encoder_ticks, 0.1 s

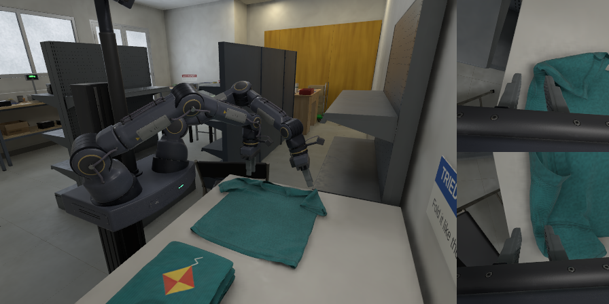R joints -50 80 12 51 -25 68 67, 389 288 861, 1 0 -100, 0 -100 0, 33. L joints 34 56 44 79 -74 49 -137, 640 288 859, 38 0 -93, 16 -99 6, 33. Torso joints 503. Base. Camera 770 -631 1302, -44 83 -33, 89 46 -3
1477,2953,2182,2631,1760,2824,2815,33,2432,2680,2547,2949,1205,2610,484,33,503,0,0,2048

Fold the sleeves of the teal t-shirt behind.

1478,2931,2184,2632,1764,2845,2809,33,2426,2659,2556,2947,1227,2629,472,33,502,0,0,2048
